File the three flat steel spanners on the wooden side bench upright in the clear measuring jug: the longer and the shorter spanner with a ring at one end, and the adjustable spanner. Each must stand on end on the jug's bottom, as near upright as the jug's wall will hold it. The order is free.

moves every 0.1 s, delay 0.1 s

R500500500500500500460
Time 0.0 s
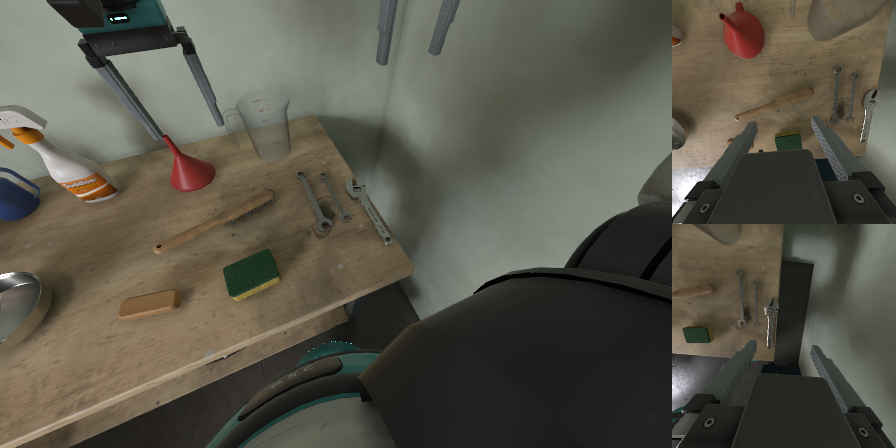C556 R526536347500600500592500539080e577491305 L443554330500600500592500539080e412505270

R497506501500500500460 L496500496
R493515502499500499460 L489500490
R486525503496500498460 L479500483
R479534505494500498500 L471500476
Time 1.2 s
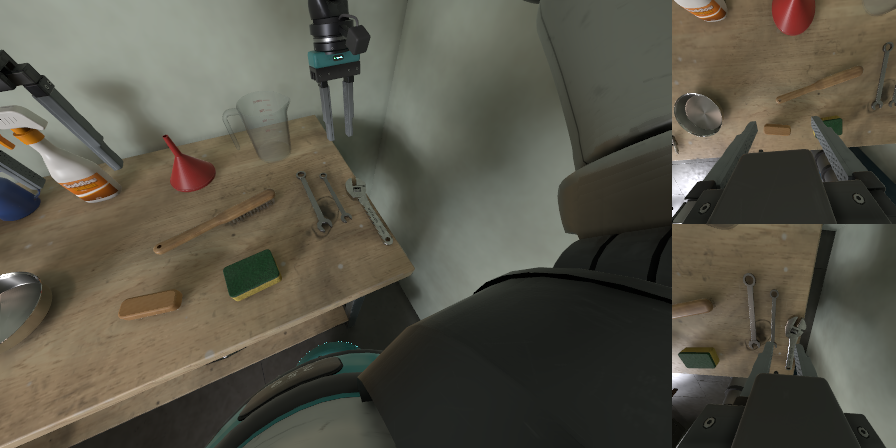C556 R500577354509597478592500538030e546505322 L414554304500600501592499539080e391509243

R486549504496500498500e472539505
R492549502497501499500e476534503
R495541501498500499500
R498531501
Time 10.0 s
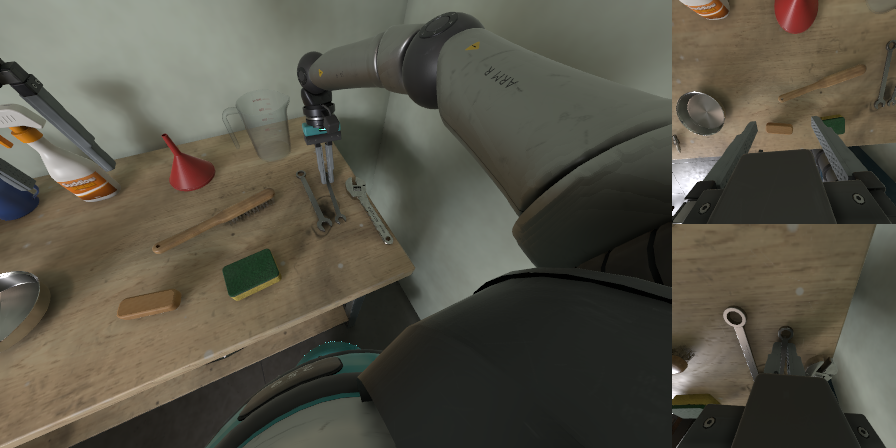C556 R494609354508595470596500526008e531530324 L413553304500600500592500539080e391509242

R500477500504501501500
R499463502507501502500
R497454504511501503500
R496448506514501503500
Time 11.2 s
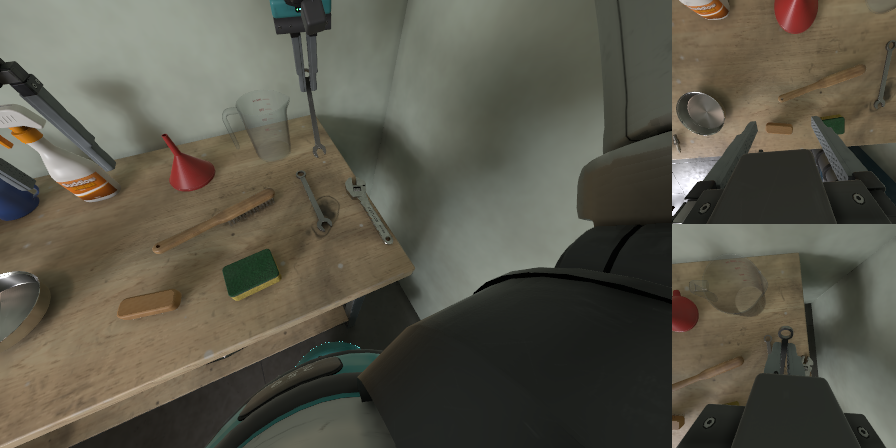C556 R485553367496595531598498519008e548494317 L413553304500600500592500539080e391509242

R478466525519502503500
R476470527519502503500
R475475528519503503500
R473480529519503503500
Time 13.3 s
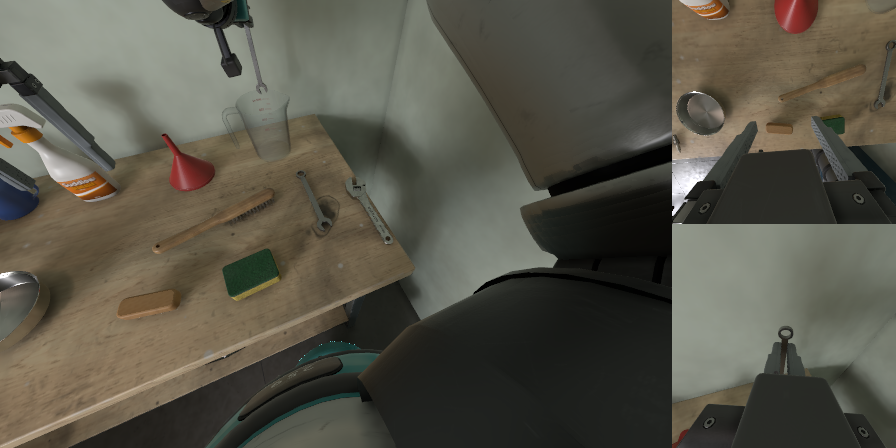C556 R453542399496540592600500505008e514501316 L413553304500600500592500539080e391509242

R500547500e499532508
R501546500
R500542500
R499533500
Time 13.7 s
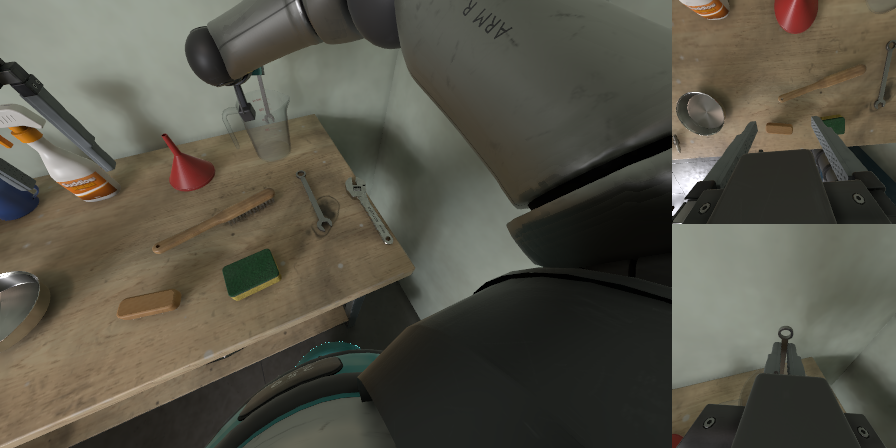C556 R453562399496540592600500504008e513513318 L413553304500600500592500539080e391509241

R500524500
R501512500
hold
R500500499
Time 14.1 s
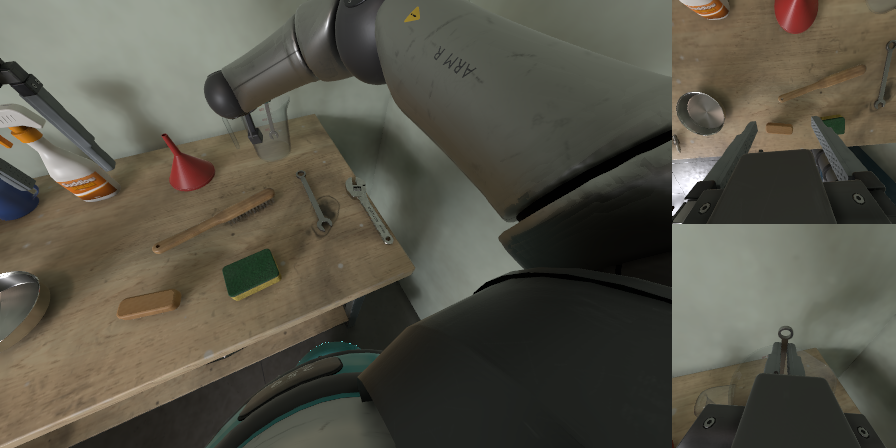C556 R453573399496540592600500505008e511520318 L413553304500600500592500539080e391509241

hold
R500500500
R500502501499500500500
R500505501
R500506501
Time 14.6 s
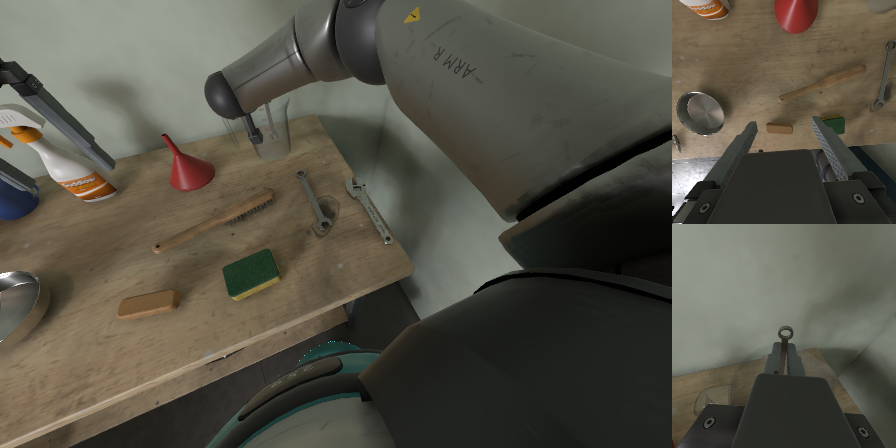C556 R453573399496540591600500504008e511520318 L413553304500600500592500539080e391509242

R500505500
R500505500
R500506500
R500500500
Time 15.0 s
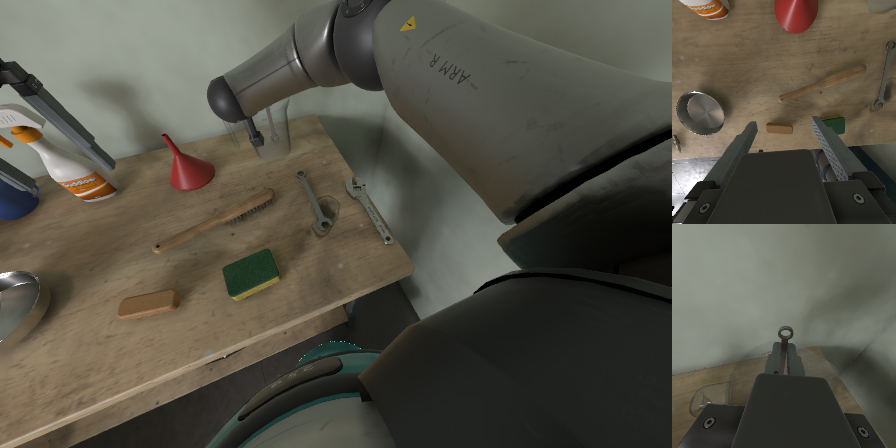C556 R453575400496540591600500504008e511522318 L413553304500600500592500539080e391509242

hold
hold
hold
hold
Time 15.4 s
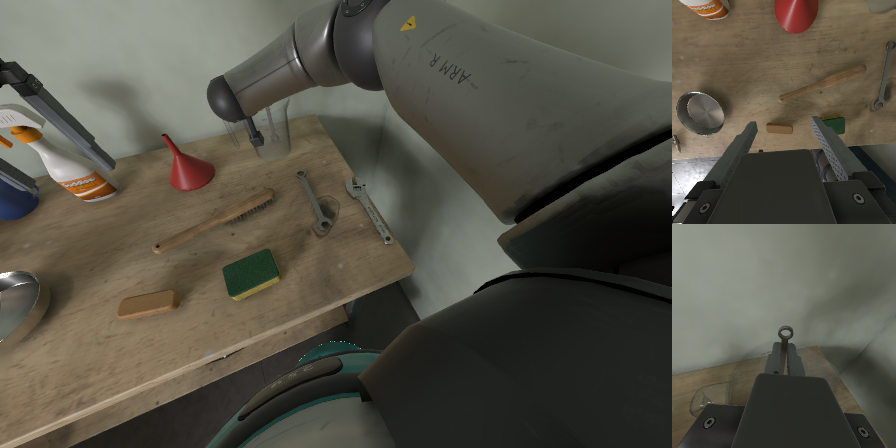C556 R453575399496541591600500505008e511522318 L413553304500600500592500539080e391509242

hold
R500500500500500500512
hold
hold
hold
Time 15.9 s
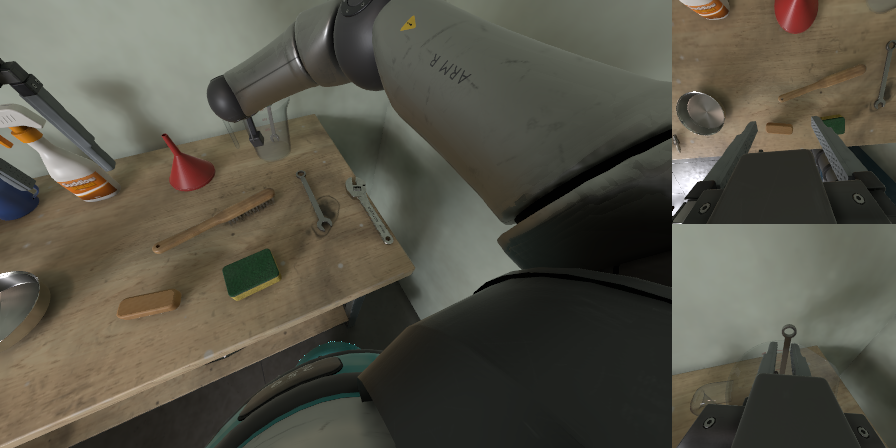C556 R453575399496541591600500504020e511521318 L413553304500600500592500539080e391509242

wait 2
R502496491 L496500498
R504491480500501500500 L492500497
R509486472500505501500 L487500494
R513485468499509503523 L484500493
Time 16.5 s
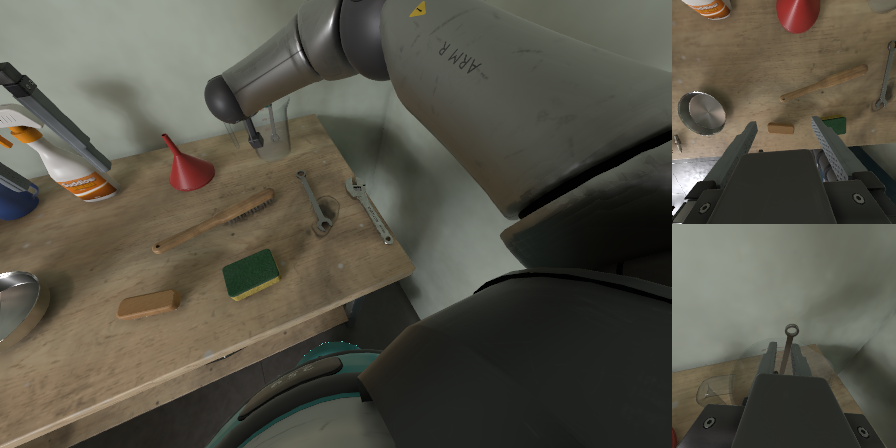C556 R454573395496541591600500504020e513518319 L412553303500600500592500539080e390509240

R515486471499514504500 L483500493
R516489477499518505500 L483500493
R516492480499519505500 L485500494
R516493481499519505500 L490500496
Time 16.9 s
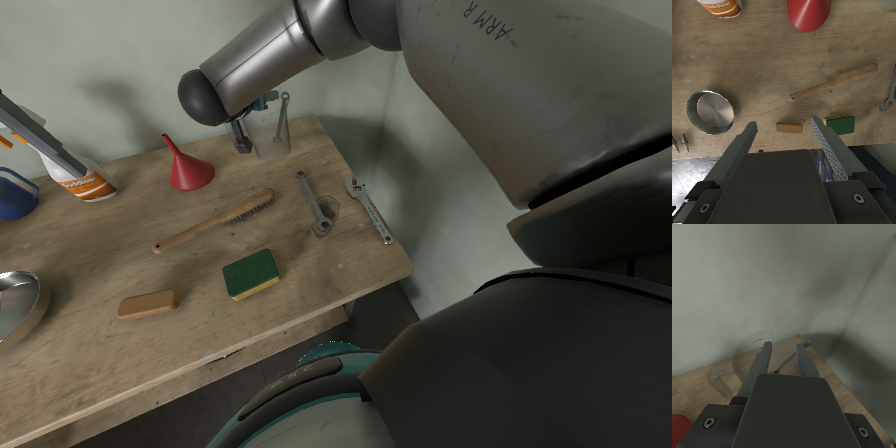C556 R460567383511542590599505485039e513512318 L404553300500600500592500539080e389511236

R517493481499519505500 L495500498
R518493482499519505500
R518494482499519505500
R519495482499519505500
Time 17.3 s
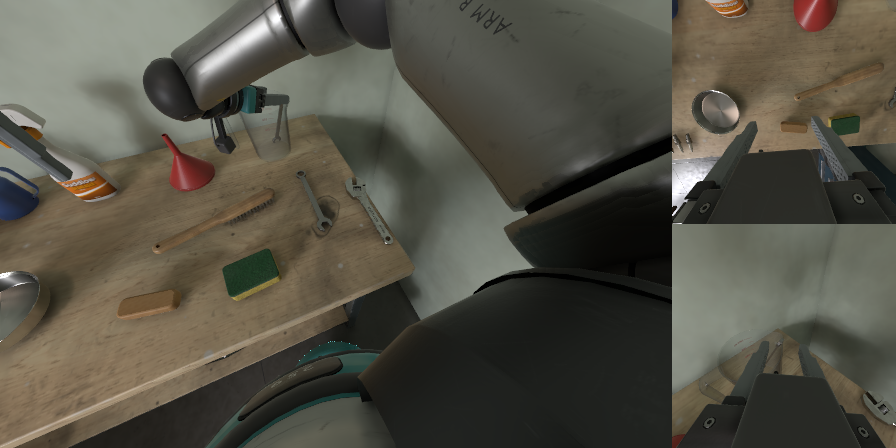C556 R467564375532545583590512458043e510512317 L402553299500600500592500539080e388511235

R520495482498518505500
R520496483498518505500e498494498
R521497483499519505500e497490496
R520497483499519505500e496487495
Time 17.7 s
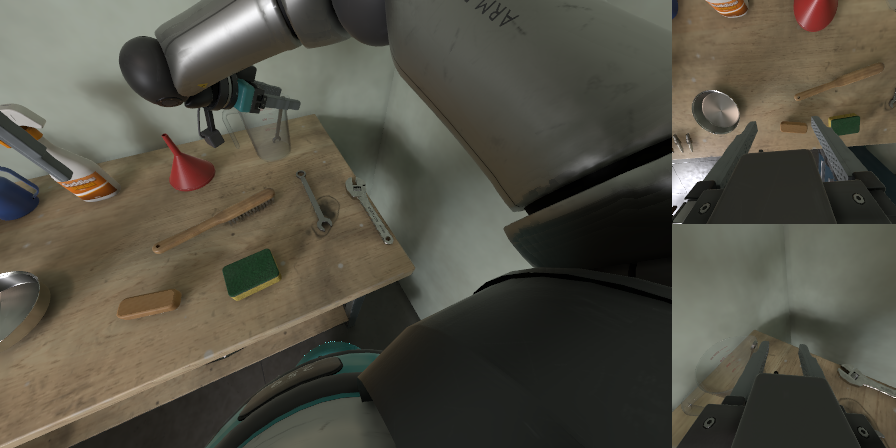C556 R476562367550550571574517435043e509510316 L402553299500600500592500539080e388511235

R520498483499519505500e498487495
R521499484499518505500e500488497
R521501484499518505500e503491499
R521501485498519505500e505494501
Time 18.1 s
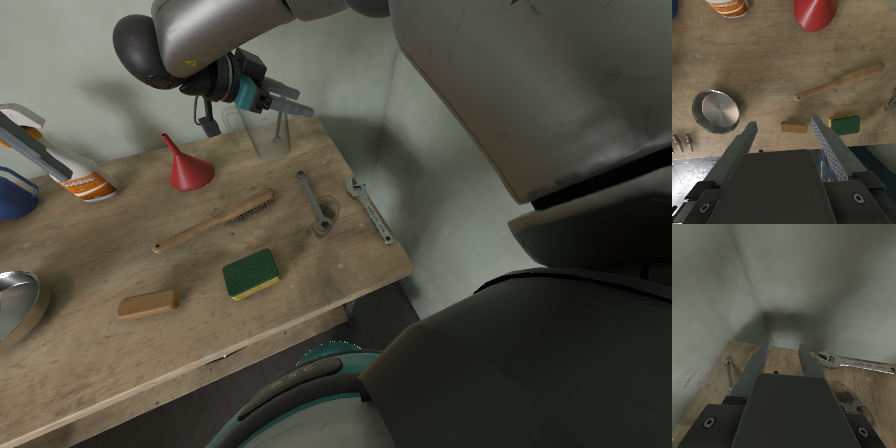C556 R485561360564555554552521417043e509505315 L402553299500600500592500539080e388511235

R520503486498519505500e508498503
R520504486499518505500e508497503
R520505486499518505500e509495502
R519505486499519505500
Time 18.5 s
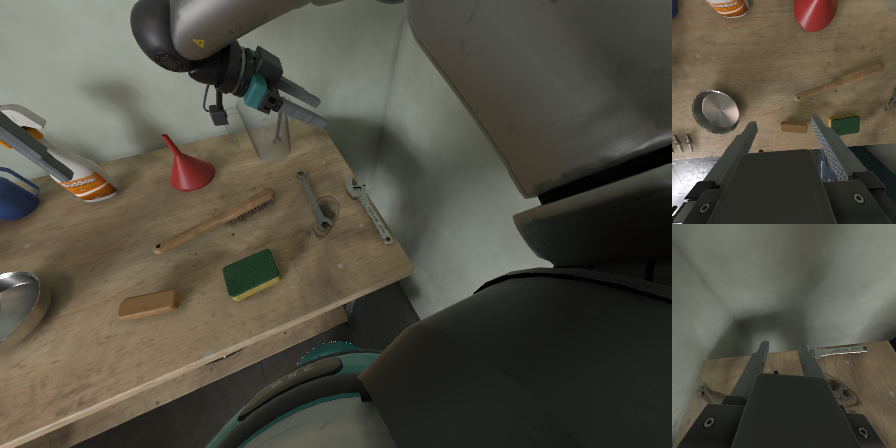C556 R494562354572561534525522406043e512503315 L402554299500600500592500539080e388511235

R518507487499519505500
R517509488498518505500
R517509489498518505500
R516510489499519505500
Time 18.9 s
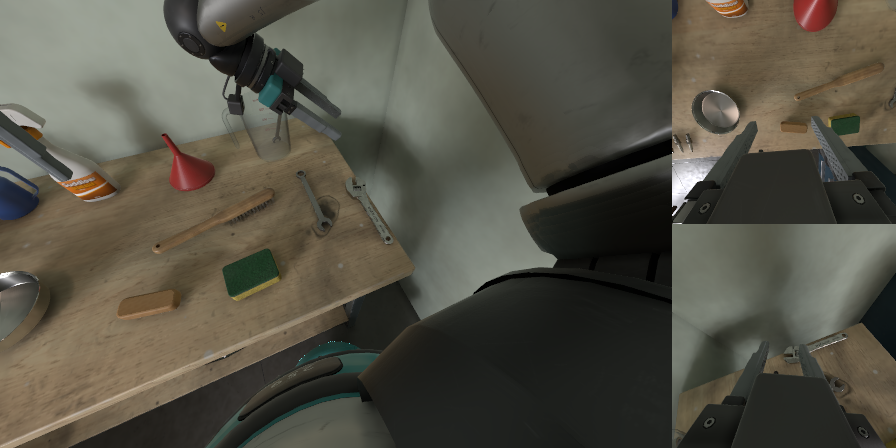C556 R502565348573567512497521402043e518503318 L402553299500600500592500539080e388511235

R515512489499519505500
R514513489499518505500
R513513490499518505500
R512514491499518505500
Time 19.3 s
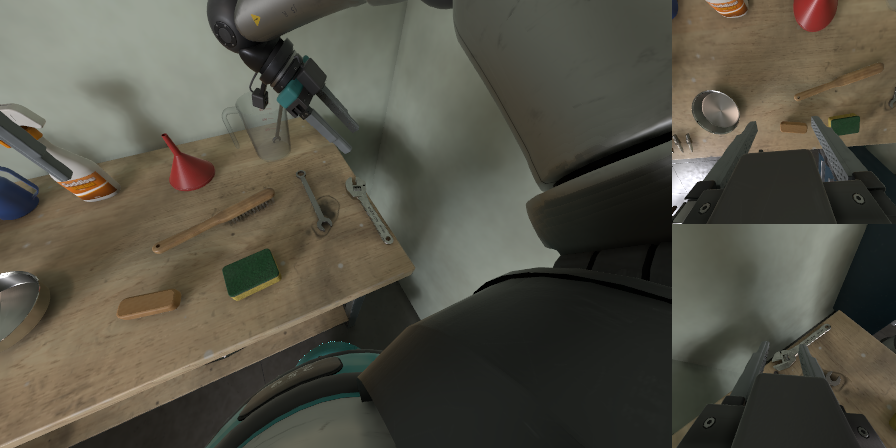C556 R508570343568573491468519407043e526505321 L402553299500600500592500539080e388511235

R511516492499518505500
R510517492499518505500
R509517493499519505500
R508518493499519506500
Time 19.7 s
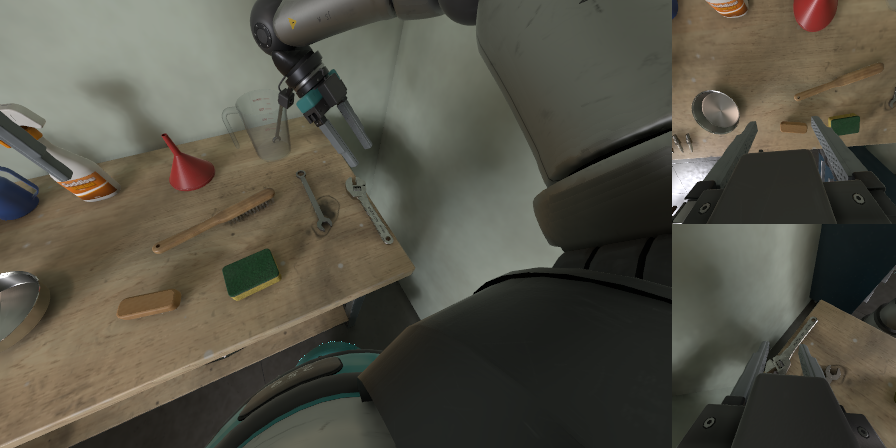C556 R513576339557577472443514419043e534509323 L402553299500600500592500539080e388511235

R507518494499518506500
R505519494499518505500
R504520495499518505500
R504522495499518505500
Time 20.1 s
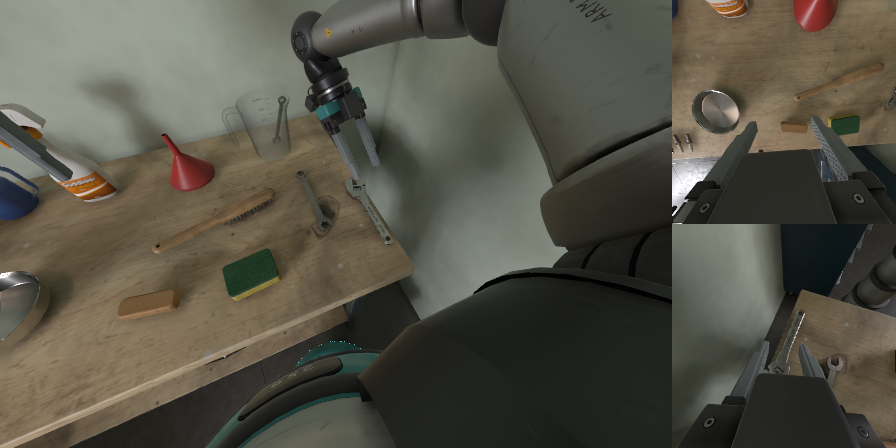C556 R516584337541580457422507438043e542514324 L402553299500600500592500539080e388511235

R504528496499516505500
R504534496499513504500
R502532497499508502500
R501525499
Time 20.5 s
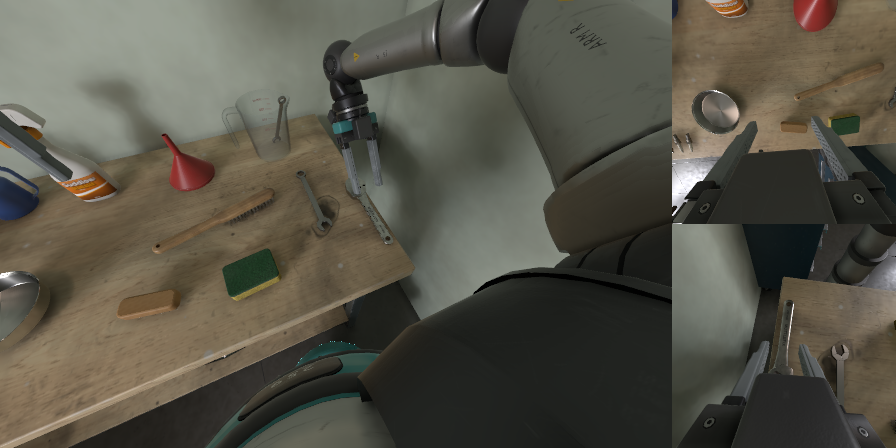C556 R518596335524582448409500459043e549521324 L402553299500600500592500539080e388511235

R500514500
hold
hold
R500500500
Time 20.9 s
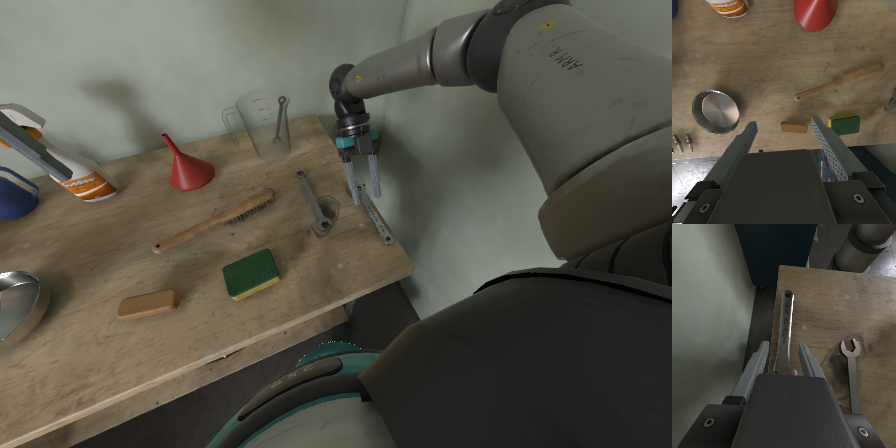C556 R518603334522582447408500461043e549525324 L402553299500600500592500539080e388511235

hold
R501502500
R501504500
R500506500
R500506499501500500500
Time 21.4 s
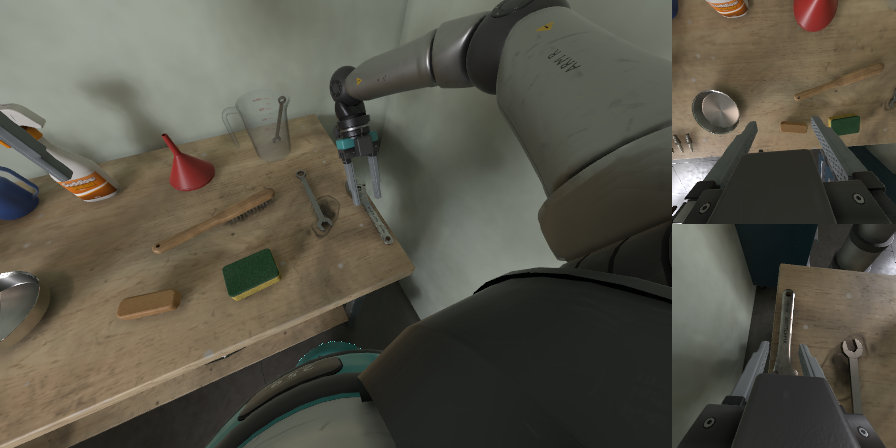C556 R518605334522582447408500461043e549525324 L402553299500600500592500539080e388511235

R500506499
R501506500
R500506500
R500506500
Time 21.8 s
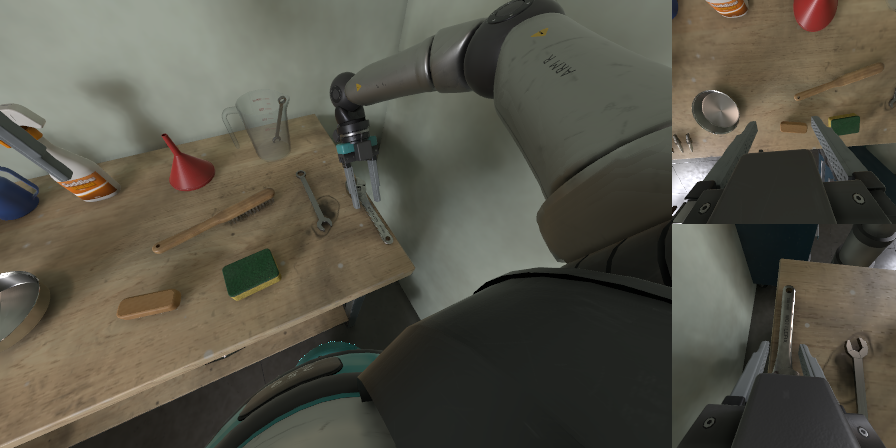C556 R518607334522582448408500461043e549527324 L402553299500600500592500539080e388511235

R500505500
R500500500
hold
hold
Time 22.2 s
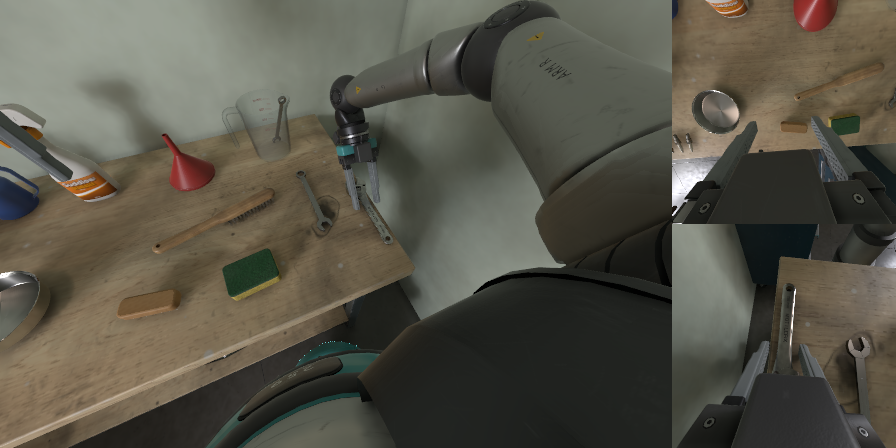C556 R518608334522582447408500461043e548528324 L402553299500600500592500539080e388511235

hold
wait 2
R500500500500500500460
R500500500500500500460
R500500500500500500460
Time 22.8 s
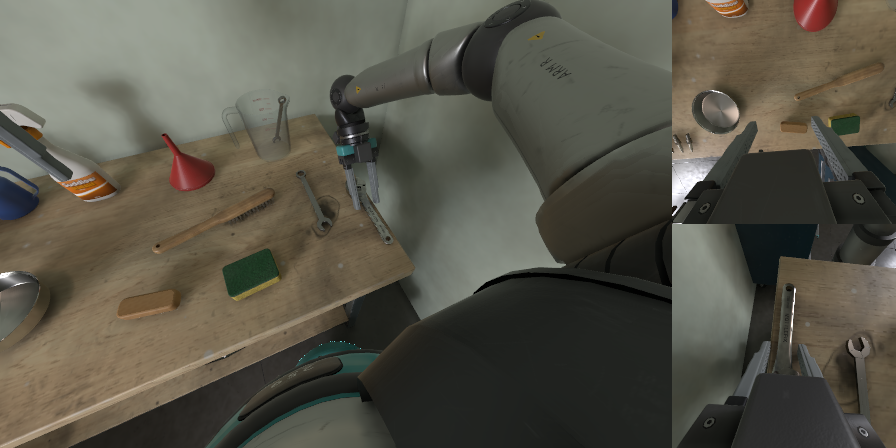C556 R518608334522582447408500461040e548527324 L402553299500600500592500539080e388511235

hold
hold
hold
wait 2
R499490500501499501500
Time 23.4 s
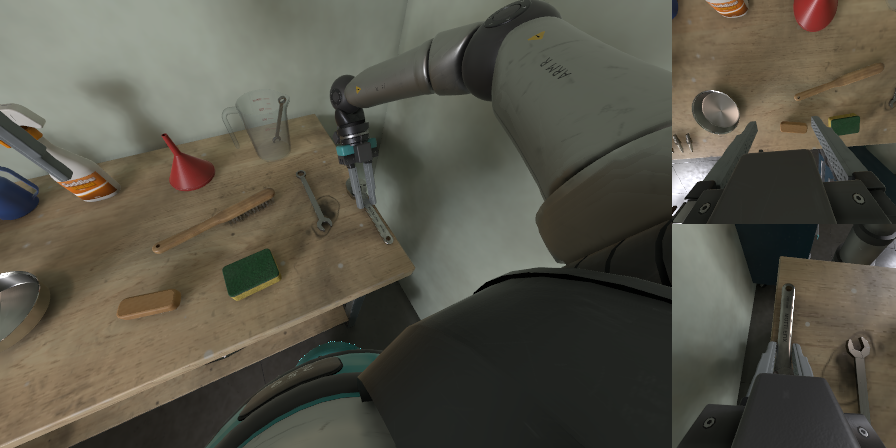C556 R518608334522582447408500461023e548527324 L402553299500600500592500539080e388511235

R498479501503499502500
R495465502506498504500
R492456503509496506500
R487451505511495508500
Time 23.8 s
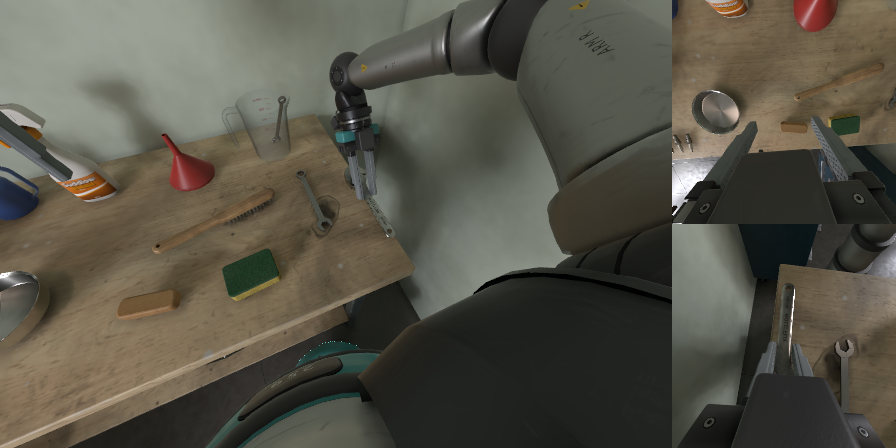C556 R517597335520587454409499459023e553521324 L402553299500600500592500539080e388511235

R484451506512494509500
R481452508513492510500
R479454511513492511500
R476457513513492511500e503477493
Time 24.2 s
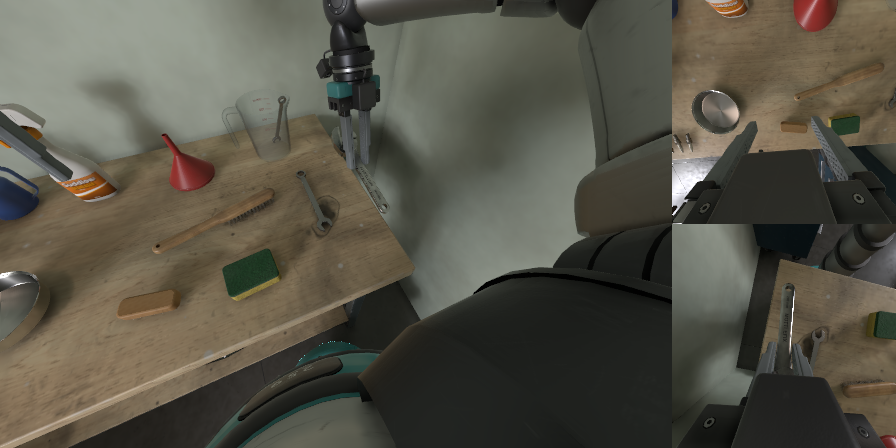C556 R510577338510596473414495449023e560509320 L402553299500600500592500539080e388511235

R474460514512491511500
R472462516512491511500
R471465518512491511500
R470468520512491511500
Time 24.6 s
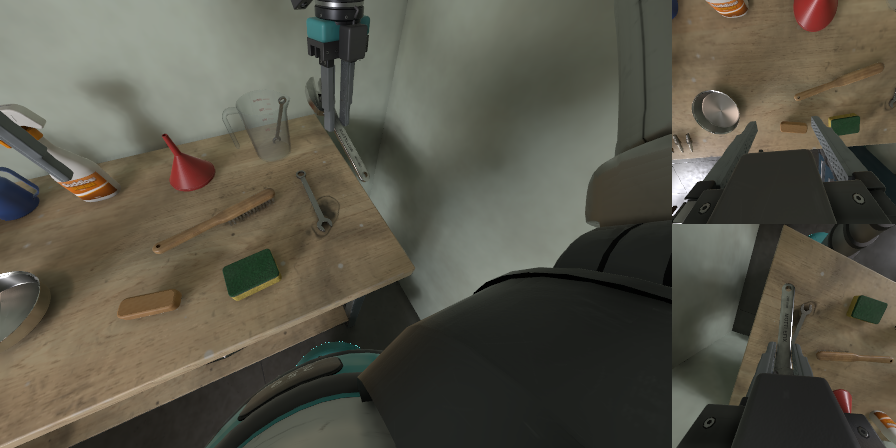C556 R500562343498599490422492438023e561501318 L402554299500600500592500539080e388511235

R468471522511491512500
R467473524511491512500
R466476526511491512500
R465480527511491513500
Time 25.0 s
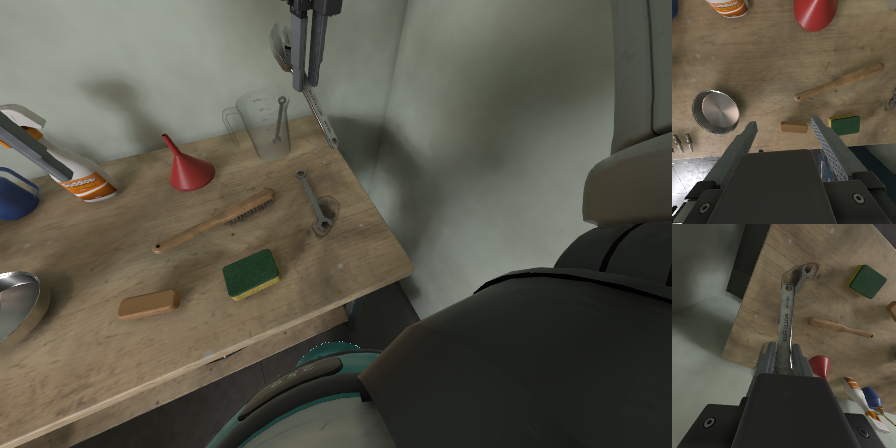C556 R484548354479598507434491425023e557498318 L402554299500600500592500539080e388511235

R465482528510491513500
R465485530510490513500
R464487531510490513500
R465491531510490513500
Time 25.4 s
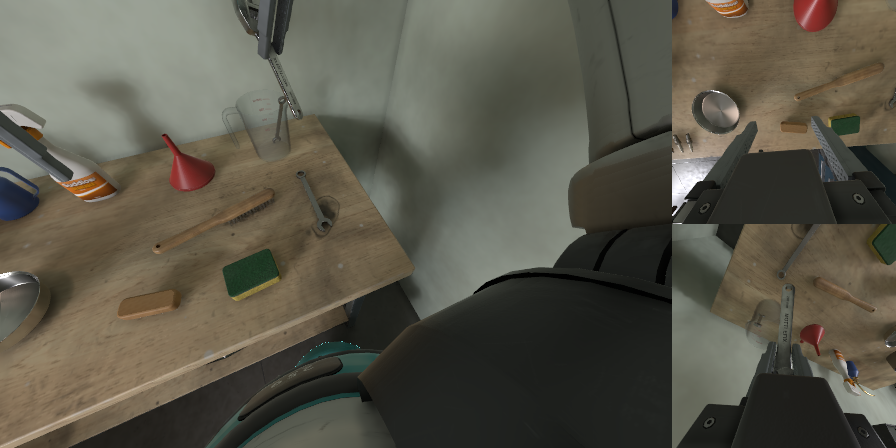C556 R469541367459590516447491415023e550499320 L402554299500600500592500539080e388511235

R465494531509490513500
R467497531509489513500
R468499530509489512500
R472502527508489512500
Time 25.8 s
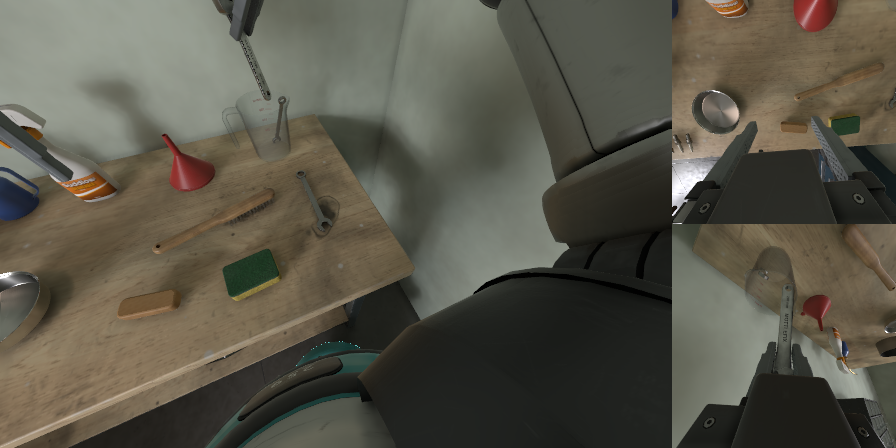C556 R454538380440578519463495407023e539506322 L402554299500600500592500539080e388511235

R476503524507490511500
R484504518506492509500
R490504510505494506500
R496502505
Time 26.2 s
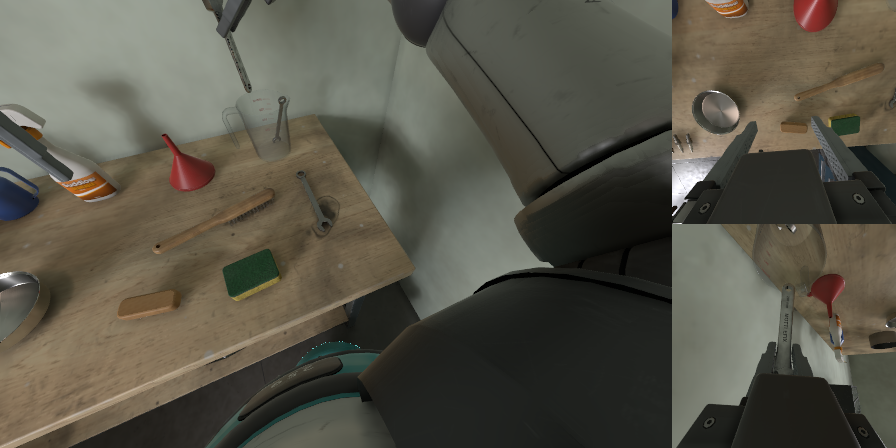C556 R445540389427566517477499403023e524513322 L402554299500600500592500539080e388511235

R499500501501499501500
hold
hold
R500508500499500500500
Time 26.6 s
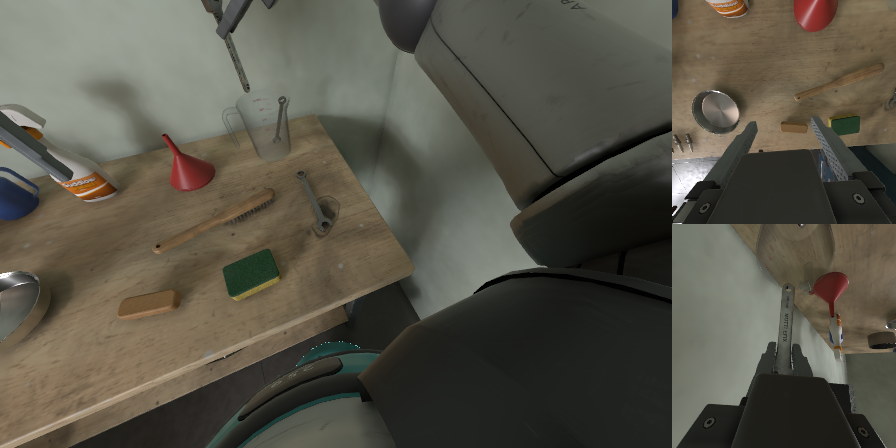C556 R444540390426565517478501402023e521514321 L402554299500600500592500539080e388511235

R500519500
R499531500
R501538501
R501544500
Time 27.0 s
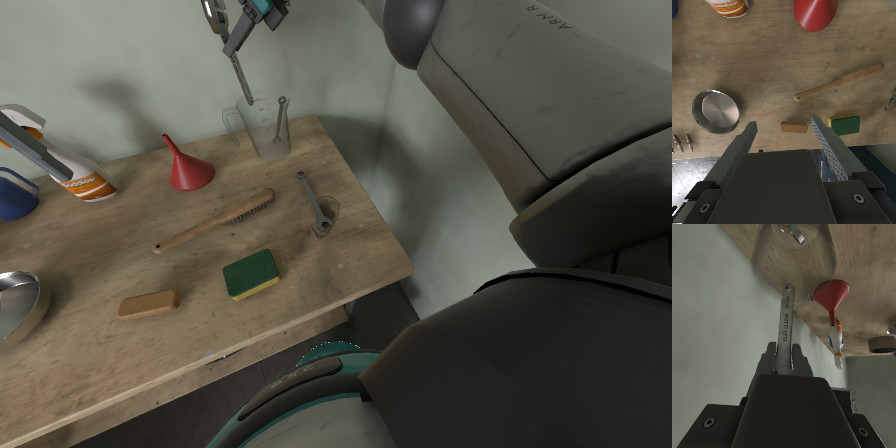C556 R444550390426565516478500402023e523518322 L402554299500600500592500539080e388511235

R500546500
R500545499
R500541499
R500532500500499500500
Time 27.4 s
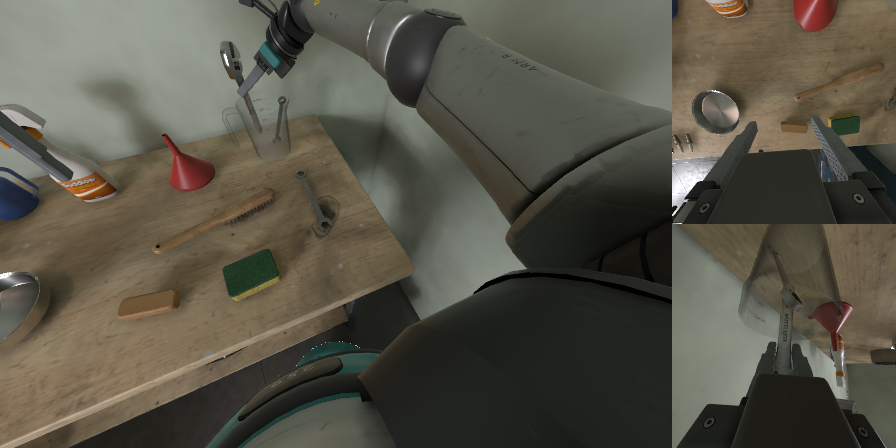C556 R444570390426565516478500402023e525529323 L402554299500600500592500539080e388511235

R500523500
R500512500
hold
hold
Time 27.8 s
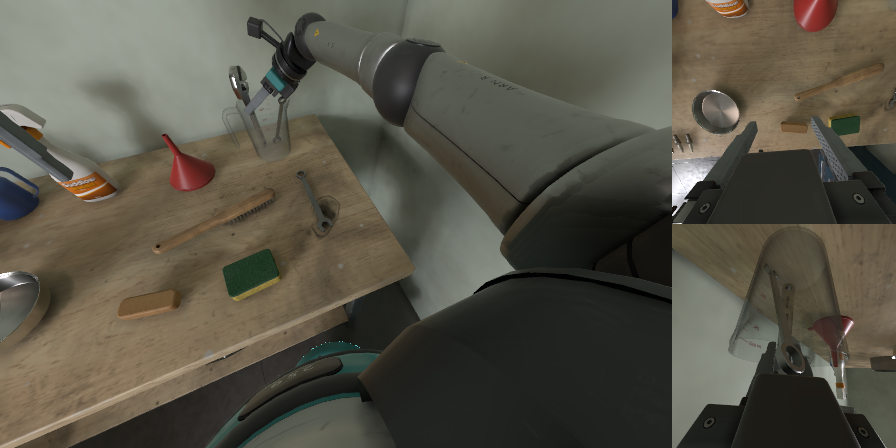C556 R444579390425565516479500402023e522534322 L402554299500600500592500539080e388511235

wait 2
R500499500
R498500500
R497502500500501500500
R497504500
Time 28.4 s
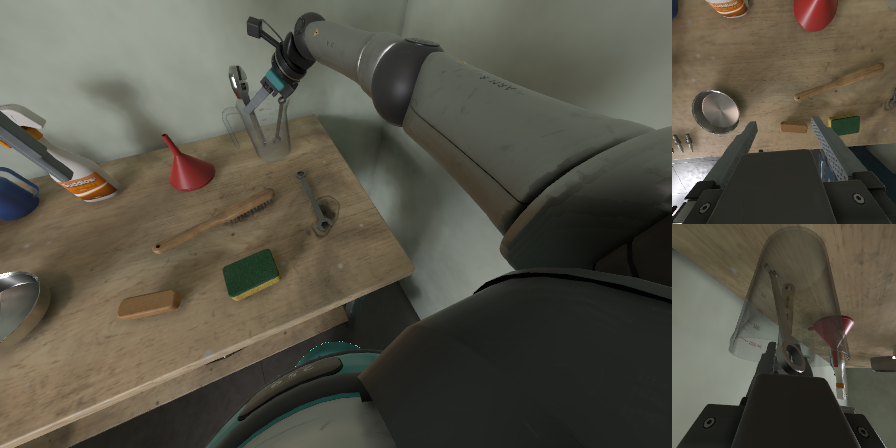C556 R444579390426565516479500402023e521534322 L402554299500600500592500539080e388511235

R498505500
R499505499
R500499500
hold
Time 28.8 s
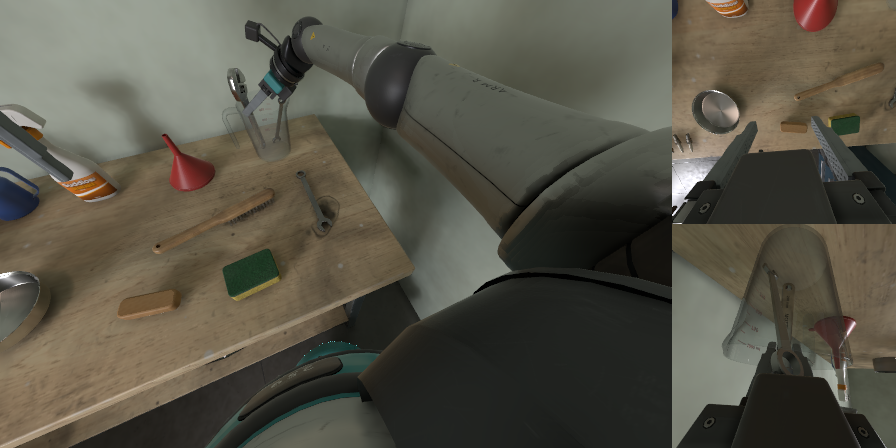C556 R443580390426565517478500402023e520535321 L402554299500600500592500539080e388511235

hold
hold
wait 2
R500500500500500500512
hold
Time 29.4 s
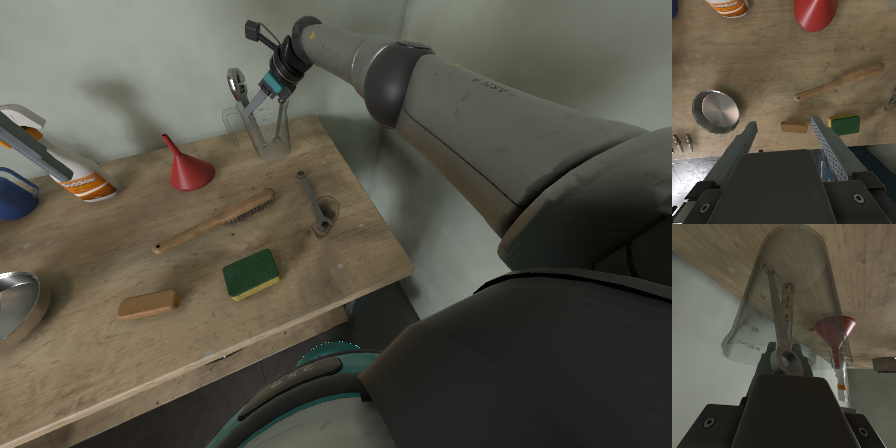C556 R443580390426565516478500402023e520534321 L402554299500600500592500539080e388511235

R500500500
hold
hold
hold
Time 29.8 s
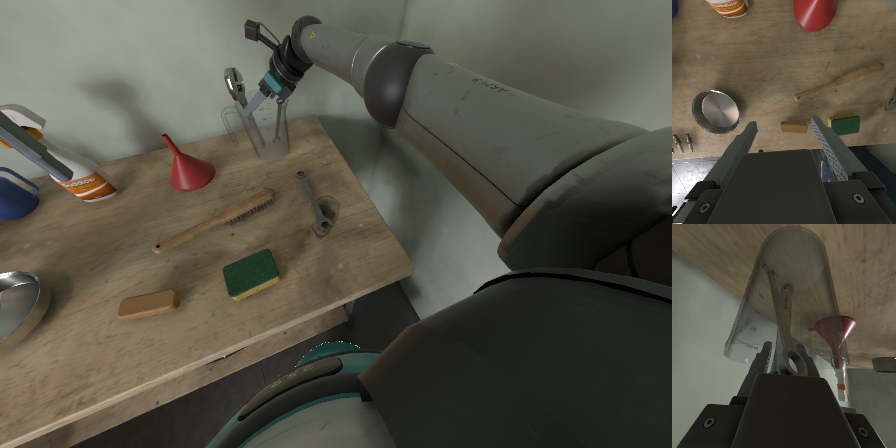C556 R443580390426565516478500402035e519534321 L402554299500600500592500539080e388511235

R507494499
R515488498500501500500
R523482498500506500500
R527480498499510500500
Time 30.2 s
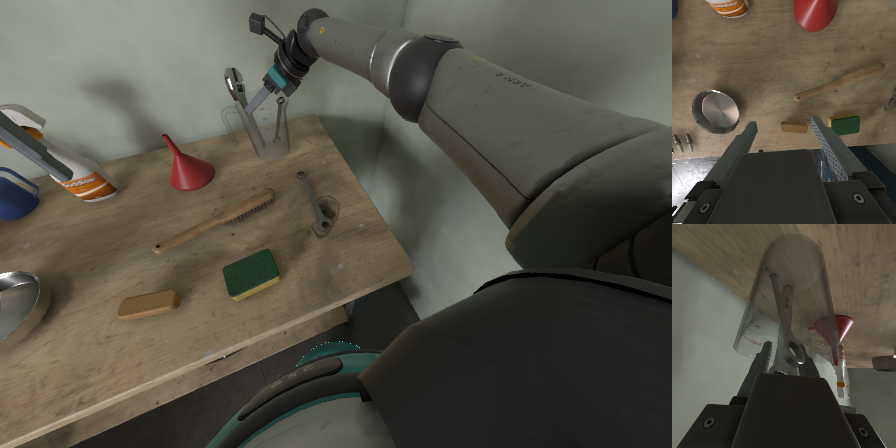C556 R447577389426565518476500403035e527534323 L402554299500600500592500539080e388511235

R526482498498514500500
R521486498497516500500
R517489496497516500500
R516491496497516499500
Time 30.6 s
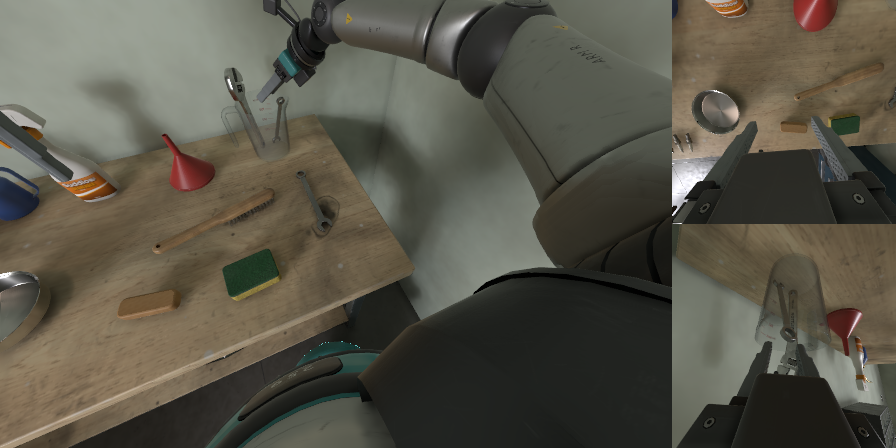C556 R457569389432566531456497410035e547527325 L402554299500600500592500539080e388511235

R514492495497517499500
R513493494497517500500
R511494493497517500500
R511495492497517500500
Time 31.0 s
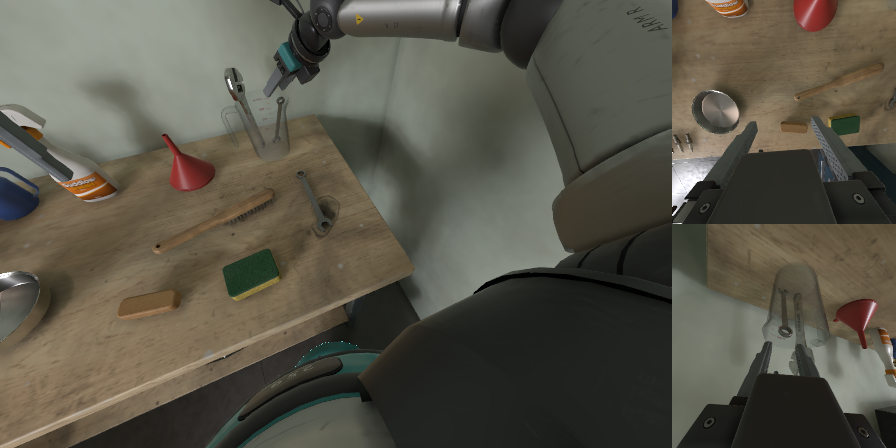C556 R464566387442568544436495424035e554518323 L402554299500600500592500539080e388511235

R508496491497517500500e502484497
R507498490497516500500
R506501490498512499500
R505504490499508499500
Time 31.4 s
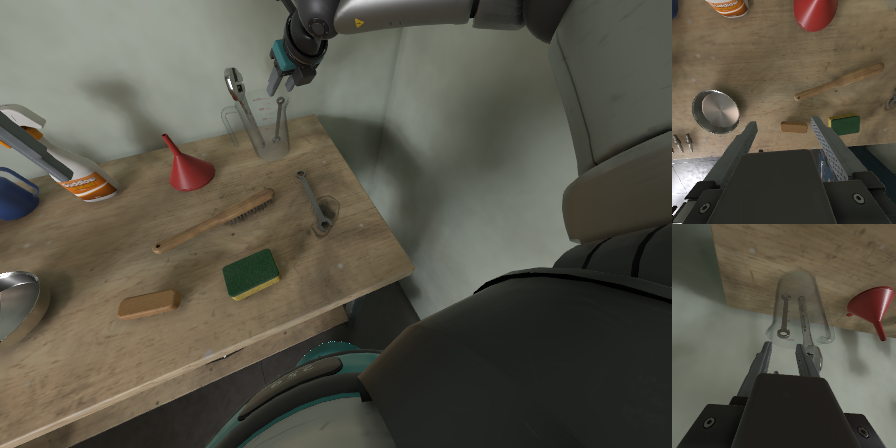C556 R467565382454570554420493441035e556512322 L402554299500600500592500539080e388511235

R502503494499504500500
hold
R500500500
R500500500500500500500
hold
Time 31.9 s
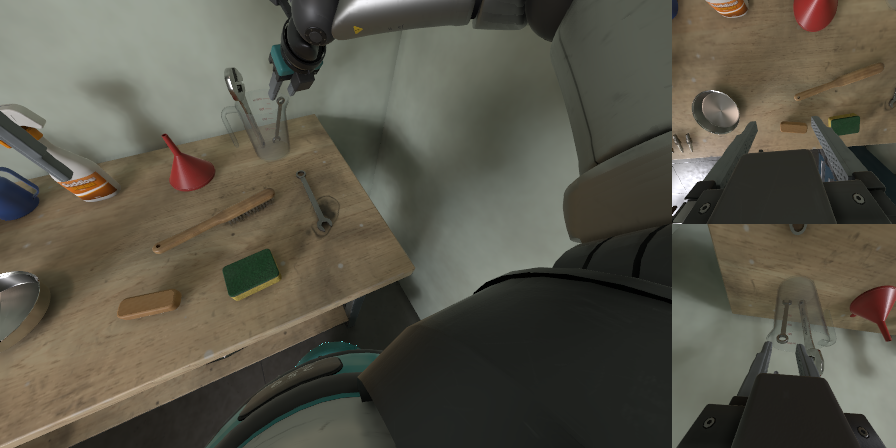C556 R468566380457571556417493445035e556512322 L402553299500600500592500539080e388511235

hold
R497506505501499499500
R495511510502498498500
R494513511501498498500
R495510509
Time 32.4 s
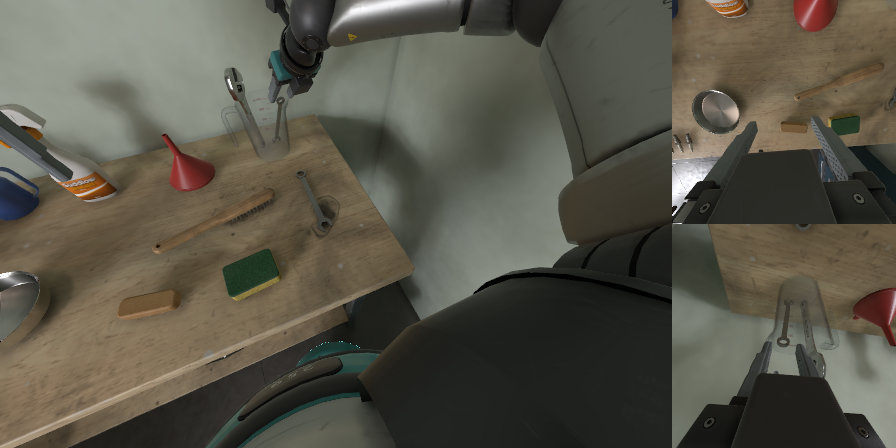C556 R467569383458571556417495444035e554513323 L402554299500600500592500539080e388511235

R496507505
R497504504
hold
hold
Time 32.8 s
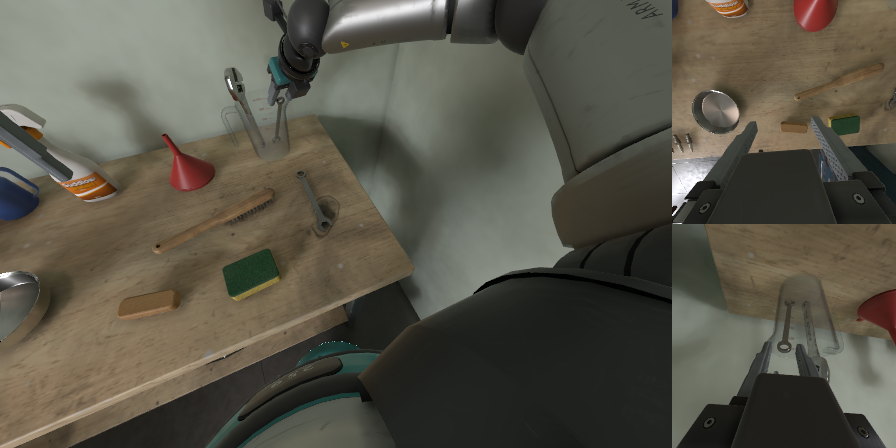C556 R465571385458571556418495444035e551515323 L402553299500600500592500539080e388511235

hold
R500500500500500500465
hold
hold
hold
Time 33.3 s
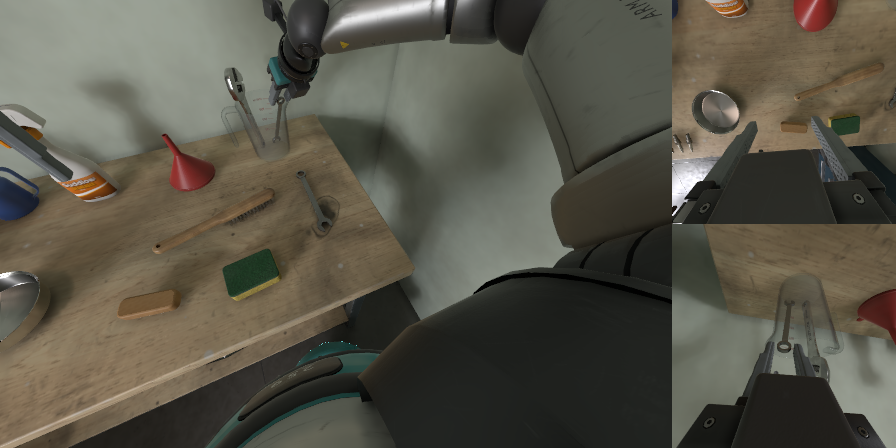C556 R465572385457571556418495443023e551515323 L402554299500600500592500539080e388511235

hold
hold
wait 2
R501499501499497499500
R502497503497494497500
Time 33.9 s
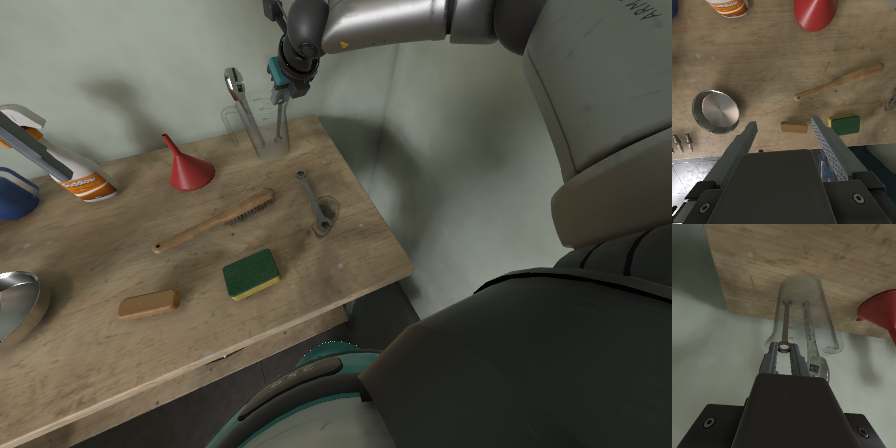C556 R465572385457571556418495443017e551515323 L402553299500600500592500539080e388511235

R502494504495490496500
R502492505495487495500
R502493506494485494500
R501494505493485494500
